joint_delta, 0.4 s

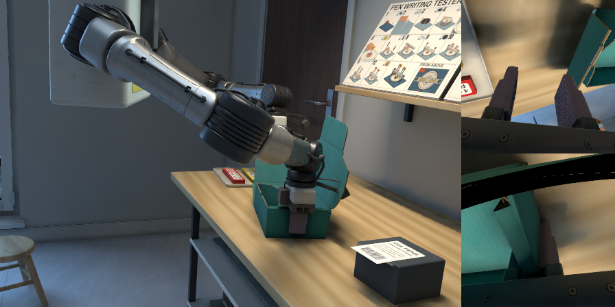R joints 65 33 -94 95 67 -75 60, 493 -143 30, 0 0 -100, 10 -100 0, 9. L joints 48 54 -61 113 77 -78 57, 458 227 133, 3 -32 -95, 9 -94 32, 45. Torso joints 362. Base. Camera 336 -1218 422, -1 98 -21, 100 2 6

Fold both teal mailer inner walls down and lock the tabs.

R499500500500500501500491 L485521507496511522474525 B500500500
